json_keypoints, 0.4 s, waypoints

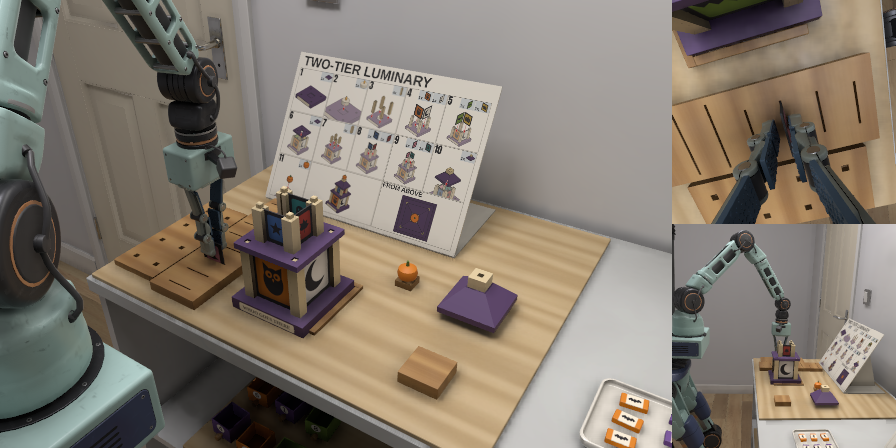R 453 187 867, 0 0 -100, -100 -1 0, 14. Base. Camera -156 -507 1447, 69 50 -53, 57 -82 -3
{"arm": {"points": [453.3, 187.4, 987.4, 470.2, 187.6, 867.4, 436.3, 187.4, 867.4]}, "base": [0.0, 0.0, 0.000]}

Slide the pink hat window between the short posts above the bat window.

{"arm": {"points": [453.1, 187.4, 987.5, 463.0, 187.6, 867.5, 443.0, 187.4, 867.5]}, "base": [-0.2, 0.0, 0.000]}
